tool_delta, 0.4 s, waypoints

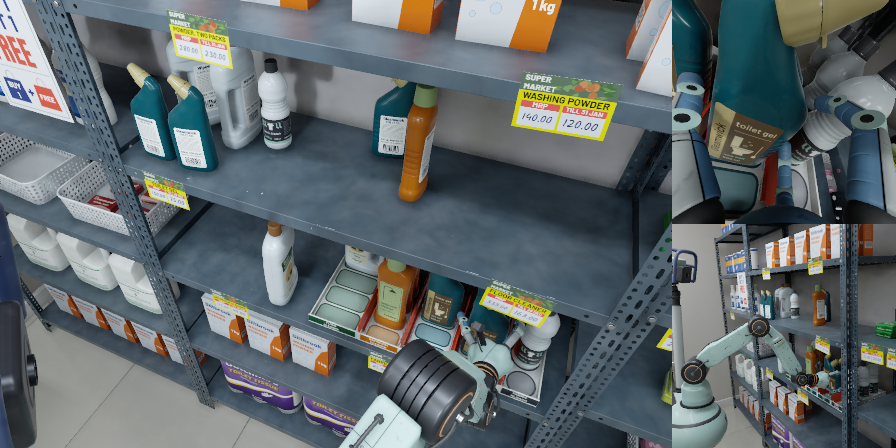R 382 959 643, 50 26 83, 86 -1 -51, 108, tips 0 -96 140, 40 24 147, -37 22 147. Base. Camera 1071, 0 69 72, 100 0 0

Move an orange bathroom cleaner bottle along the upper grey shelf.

R498505479500500500499t500501501i500500500m500500500 B500500500
